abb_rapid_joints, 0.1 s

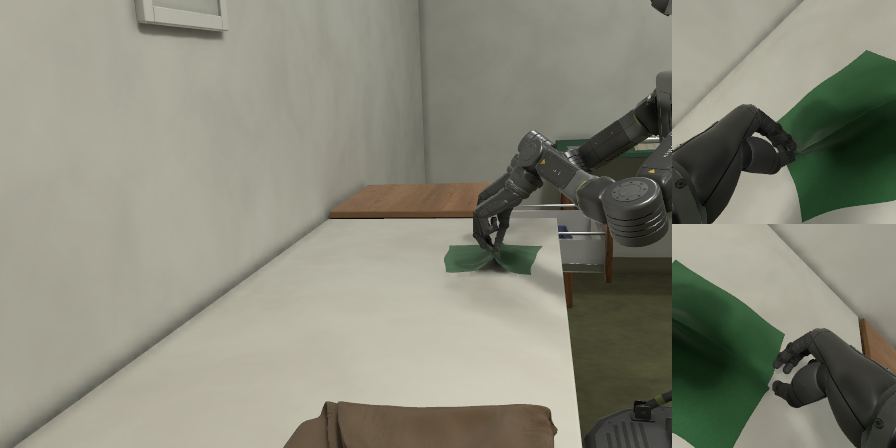R joints 57 19 -63 109 22 -97 64, 482 -18 832, 0 0 -100, 100 4 0, 16, tips 13 31 124, 26 61 127, 6 62 126, -10 40 63, -22 39 58. L joints 51 48 -54 121 33 -86 60, 473 197 837, 0 0 -100, -100 -4 0, 0, tips 15 -39 125, 25 -51 126, 7 -51 126, -10 -43 56, -22 -42 51. Torso joints 243. Base. Camera 360 1688 1227, 30 -93 -21, -95 -29 -7
T_ROB_R: MoveAbsJ [56.5,18.8,-63.4,108.9,22.4,-96.6,64.4], vmax, fine, tool0;
T_ROB_R: g_MoveTo 15.7;
T_ROB_R: Set_thumb [13.5,30.7,124.1];
T_ROB_R: Set_index [25.7,60.9,127.3];
T_ROB_R: Set_middle [5.7,61.9,126.0];
T_ROB_R: Set_ring [-10.1,40.4,63.5];
T_ROB_R: Set_little [-21.7,39.4,57.6];
T_ROB_L: MoveAbsJ [50.9,48.3,-54.4,121.5,33.0,-86.0,60.5], vmax, fine, tool0;
T_ROB_L: g_MoveTo 0.0;
T_ROB_L: Set_thumb [15.3,-38.6,125.3];
T_ROB_L: Set_index [24.6,-50.7,125.6];
T_ROB_L: Set_middle [6.9,-51.4,125.8];
T_ROB_L: Set_ring [-10.0,-43.0,55.6];
T_ROB_L: Set_little [-21.9,-42.1,50.8];
Set_torso [243.2];
Set_base [0.0,0.0,0.0];

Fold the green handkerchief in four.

T_ROB_R: MoveAbsJ [56.2,18.2,-64.2,108.4,21.3,-96.8,64.9], vmax, fine, tool0;
T_ROB_R: g_MoveTo 34.6;
T_ROB_R: Set_thumb [13.2,22.0,124.3];
T_ROB_R: Set_index [24.7,71.9,126.3];
T_ROB_R: Set_middle [5.6,71.2,125.2];
T_ROB_R: Set_ring [-10.1,39.7,64.7];
T_ROB_R: Set_little [-21.5,39.5,58.9];
T_ROB_L: Set_thumb [16.2,-54.1,119.4];
T_ROB_L: Set_index [21.9,-42.7,122.5];
T_ROB_L: Set_middle [5.9,-44.5,122.2];
T_ROB_L: Set_ring [-10.4,-42.6,55.8];
T_ROB_L: Set_little [-21.5,-42.1,50.7];
